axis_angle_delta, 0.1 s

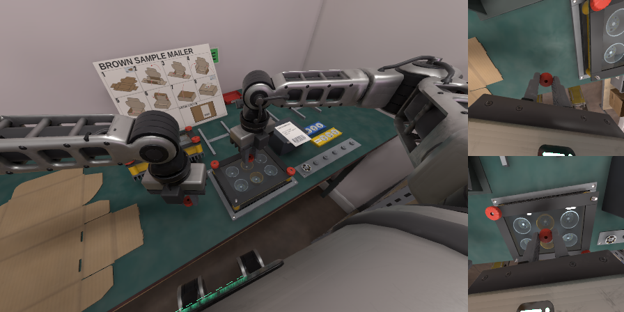R 374 -192 96, -1 0 -100, 20 -98 0, 25. L 307 11 97, 0 1 -100, -40 -92 0, 25. Base. Head -23 50. Camera 111 -30 462, 59 -25 -77, -39 -92 0

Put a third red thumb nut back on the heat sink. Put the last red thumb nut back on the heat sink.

right position: 3.1 -4.8 0.0; rotation: -0.05 -0.11 0.99 4.0; gripper: 1.9
left position: -1.4 -4.8 0.0; rotation: -0.03 -0.01 1.00 23.0; gripper: 1.9
base: 0.0 0.0 0.0
